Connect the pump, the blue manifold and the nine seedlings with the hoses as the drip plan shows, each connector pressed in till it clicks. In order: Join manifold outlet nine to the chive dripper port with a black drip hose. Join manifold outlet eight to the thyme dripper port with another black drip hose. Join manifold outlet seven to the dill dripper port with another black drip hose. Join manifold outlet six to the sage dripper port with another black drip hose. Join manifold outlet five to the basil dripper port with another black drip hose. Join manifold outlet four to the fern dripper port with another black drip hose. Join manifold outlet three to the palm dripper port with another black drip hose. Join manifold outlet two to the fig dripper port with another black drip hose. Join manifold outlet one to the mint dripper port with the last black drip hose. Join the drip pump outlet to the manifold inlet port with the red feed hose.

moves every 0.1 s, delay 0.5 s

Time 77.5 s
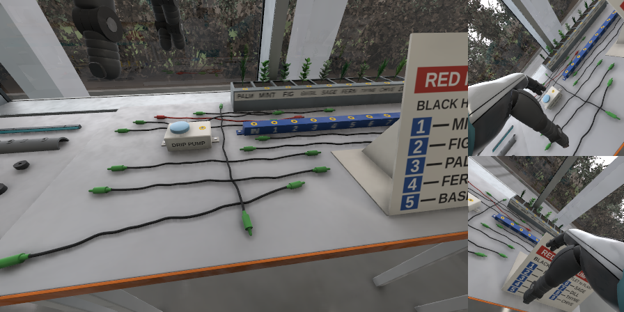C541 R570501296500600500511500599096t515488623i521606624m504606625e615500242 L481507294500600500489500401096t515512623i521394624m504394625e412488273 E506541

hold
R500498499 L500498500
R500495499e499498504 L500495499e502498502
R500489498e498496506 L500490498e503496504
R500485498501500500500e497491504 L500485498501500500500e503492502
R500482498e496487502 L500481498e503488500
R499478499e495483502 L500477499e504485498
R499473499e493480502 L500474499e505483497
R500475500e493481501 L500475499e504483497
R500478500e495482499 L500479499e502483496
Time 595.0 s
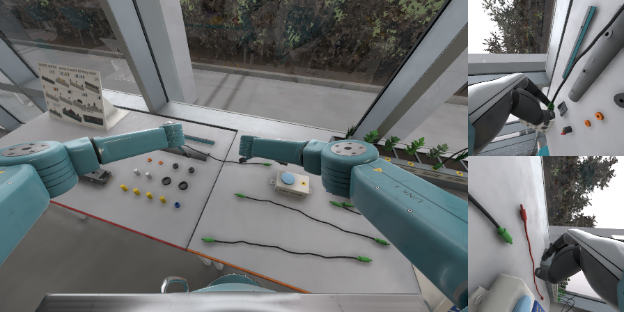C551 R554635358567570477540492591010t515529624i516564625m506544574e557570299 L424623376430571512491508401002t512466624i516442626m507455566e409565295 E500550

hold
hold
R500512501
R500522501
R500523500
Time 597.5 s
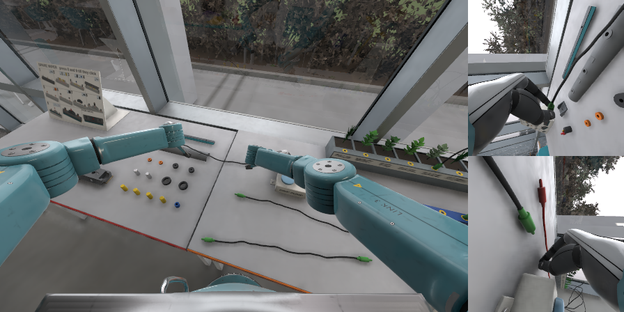C550 R562649354564570468552491585000t514544624i518553626m506544572e550578294 L425623376430571512491508401002t512466624i516442626m507455566e409565295 E500550

R501500501500500500500m500500497
Ri497492496m500500497
Rt504507497i498493497m500500497
Rt504507497m500501497
Rt506507497
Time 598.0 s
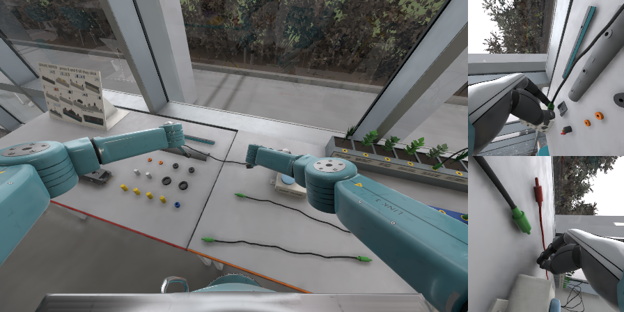C550 R563648355564570469552490585000t512549622i522548624m506544568e550578295 L425623376430571512491508401002t512466624i516442626m507455566e409565296 E500550

R500500500t504505497i499494497m500500499
Rt502496500i497502500m500499503
Rt501482502i495516503m500497506
Rt501476503i495525504m500500508
Rt502477503i497523504m500501507
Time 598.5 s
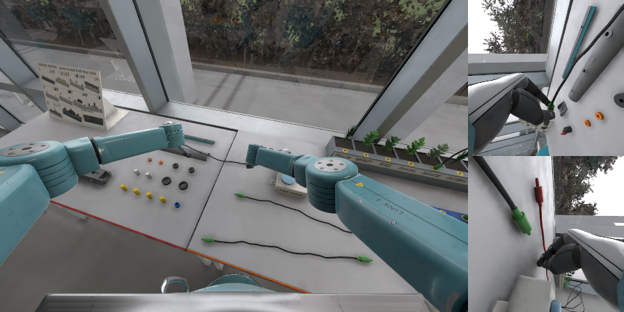C551 R563648355564570469552490585000t511551621i522543623m506545564e551578295 L425623376430571512491508401002t512466624i516442626m507455566e409565295 E500550

Ri498515502m500501506
Rt501493501i498505500
Rt501495501
Rt502495502
Ri499500500
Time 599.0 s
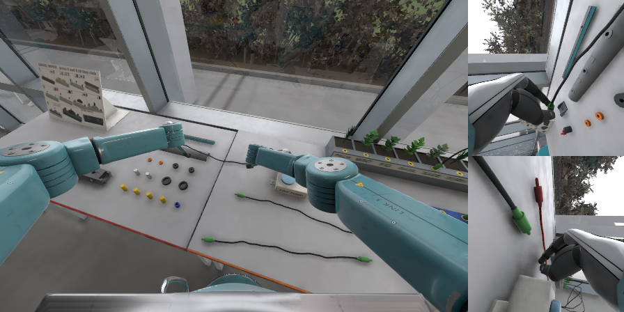C551 R563648354564570469552490585000t512536622i519558625m506543570e551578295 L424623376430571512492508401002t512466624i516442626m507455566e409565295 E500550

R497497498500499501500t502497501
R497486497499499502500t502498501i499499500
R497475496i499499499
R499478497t500501500
hold
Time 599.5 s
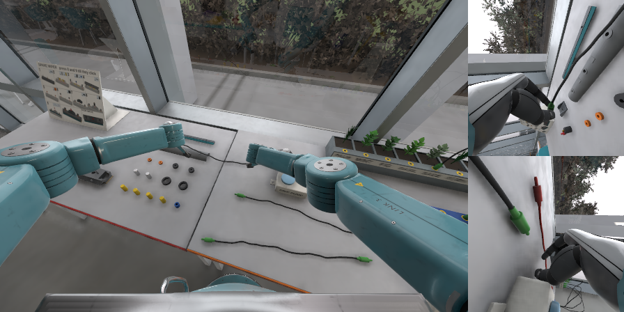C551 R563648355564570468552491585014t514527624i517567626m506544574e550577294 L424623376430571512491508401002t512466624i516442626m507455566e409565295 E500550

Rt499502499
Ri500501500
R500500500
Rt499500500
hold
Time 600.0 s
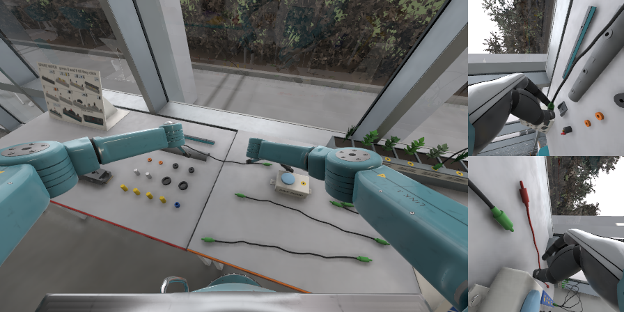C551 R562640353563571468551492585015t516525625i515566625m506544574e560573298 L424623376430571512491508401002t512466624i516442626m507455566e409565295 E500550

R494496502500498499500t500501500 L500497500500500499500
R483490505501493498500t500505499i500496499m500500499 L500492500499499498500
R472486509501488498500t500502500i500499500m500499500 L499487500499498497500
R464485513501486499500t500503500i500499500 L499483500499498497500
R462484514500485499500t500506499i500496499m500500498 L500482501
R465483513499486500500t500501500i500501500m499500500 L500483501500500500500
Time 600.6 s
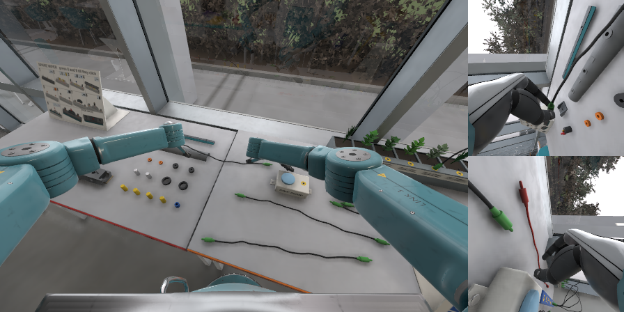C551 R562640353563571468551492585014t515527625i515567625m506544574e560573298 L425623376430571512491508401002t512466624i516442626m507455566e409565295 E500550

R475486509499490500500t500504499i500497499m500500499 L500488500500501501500
R488493504500495500500t500496501i500502501m500500501
hold
L500500500
R501500500
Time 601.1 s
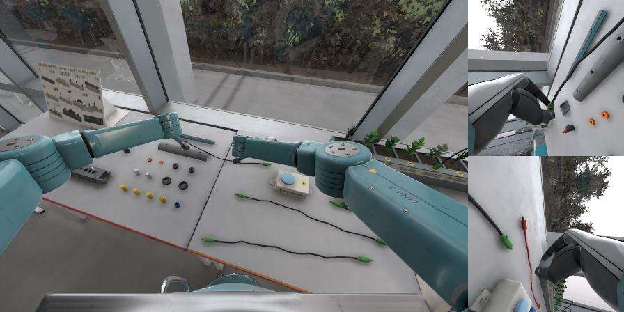C551 R546632360571569484531490595006t515532624i516563624m507543573e554570299 L425616376433574509494507400002t512466624i516442626m507455566e407562295 E500550

hold
R500502500 L500502500e501507499
R499510500e503520497 L501510500e501528495
R499519500e506540494 L501519500e502549493
R501525500e506549493 L499526500e504558491
R501525501500500500500e504548492 L499525501500500501500t502492498i502509497e507555491
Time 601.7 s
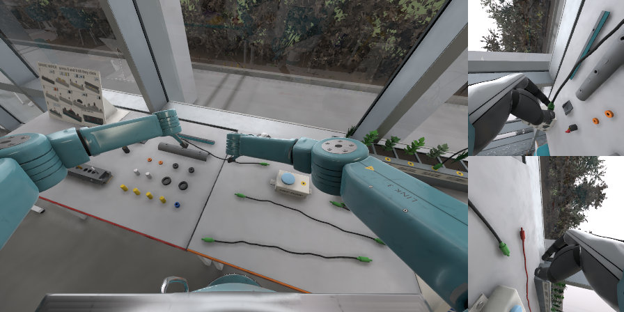C551 R541629362571569489524491597010t515529625i516565625m506543574e552568299 L425613376432573510493507400002t512466624i516442626m507455566e406560295 E500550

R501520500e502545492 L499520500t502490498i502510497m500500499e508551492
R501512500e501538492 L500512499t502489497i502511496m500500498e510543493
Re498524491 Lt502490497i501510497e510529493
L500500500t502489496i501511496m500500498
Lt502491497i500508497
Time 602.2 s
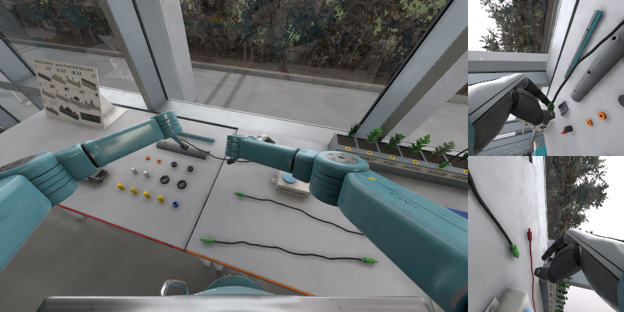C551 R541630360571569488524491597010t515529625i516565625m506543574e553575295 L425614374433573510493506400002t512466624i516442626m507455566e407571291 E500550

R500501499 Lt502493498i500506498m499500500
Lm500500501
Lm500500502
R500500500
R496494501500498500500 L500497500501500501500
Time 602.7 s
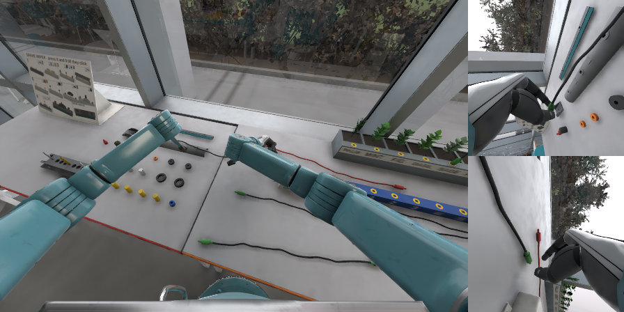C551 R541629358571570489524491597010t515529625i516565625m506543574e553584289 L424613371432573510493506400002t512466624i516443626m507455564e411583285 E500550

R489487502500495501500 L500494500
R487490502500494501500 L500494500501501502500
R489501501500494501500 L500495500
R493506501500496501500 L500497500
hold
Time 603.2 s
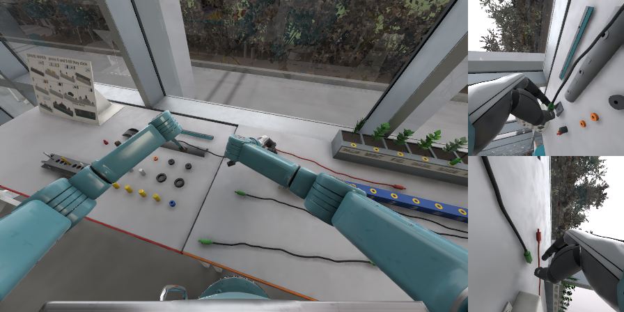C551 R541629357571569489524491597010t515529625i516565625m506543574e553584289 L424613371432573510493507400002t512466624i516442626m507455565e411583285 E500550

hold
hold
hold
R502512500500502500500
R504522500500503500500
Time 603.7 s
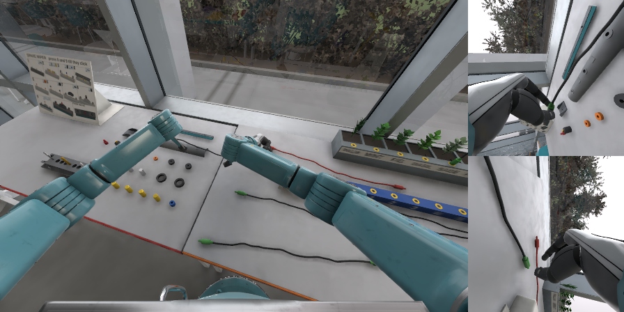C551 R536627359571570495515491598010t515529625i516565625m506543574e553584289 L424610371430571511492508401002t512466624i516442626m507455565e411582285 E500550

R502523500e491499501
R500518500500501500500e494495503
R500510501e496495503
R500505500e499497502
R501504500t502500500
hold
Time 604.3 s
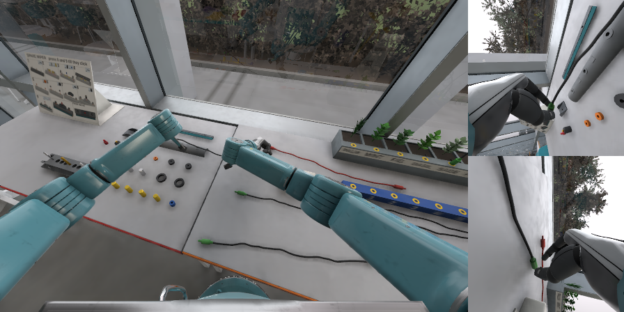C551 R537633358571570493518492598010t515529625i516565625m506543574e551585288 L424610371430571511492508401002t512466624i516442626m507455565e411582285 E500550

Rt504499500
Rt504503500i499498500
Rt504505500i500496500
Ri500496500
Rt503505500i500495500
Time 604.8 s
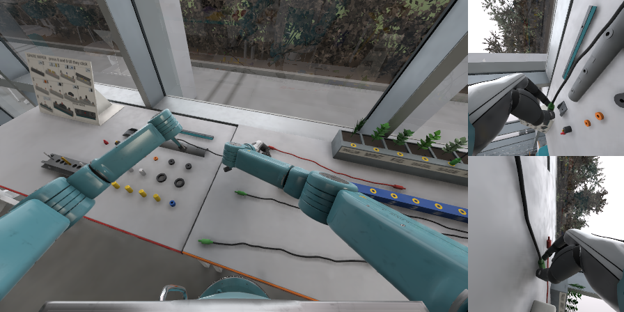C550 R537637359571570493518492598010t512529624i516565625m506543574e549583290 L424610371430571511492508401002t512466624i516442626m507455565e411582285 E500550

Rt503505500i500495500
Rt504505500i501495500
Rt504505500i501494500
Rt504504499i501495498
Rt504509497i502490496m500500498
R501503499t504515495i503485494m500500497
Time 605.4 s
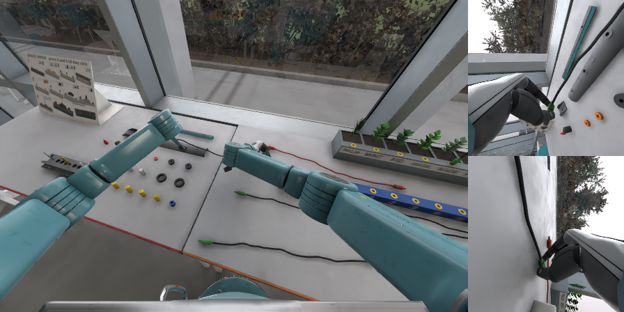C550 R537637359571570493519492598005t512532624i515561626m506543574e549583290 L424610371430571511492508401002t512466624i516442626m507455565e411582285 E500550

Rt505516494i503484494 Lt503493498m500501501
Rt504516495m500500497
Rm500500497
Rt503514495m500500497
hold
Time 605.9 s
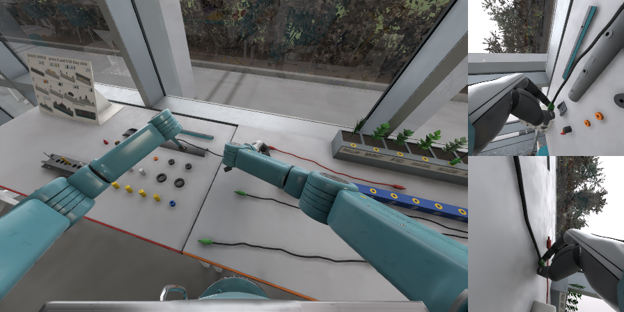C551 R537637359571570493518491598002t512534624i516558625m506544573e549583290 L424610371430571511492508401002t512466624i516442626m507455565e411582285 E500550

Rm500500497
hold
R499497500499500501500 L503495499
R495484501499501503500t503513496i502486495m500500497e506490508 L509483498501501497500
R492470504500504506500t503511497i501488496e507483511 L517475495502502493500
R493464507501507511500 L523476490503504489500
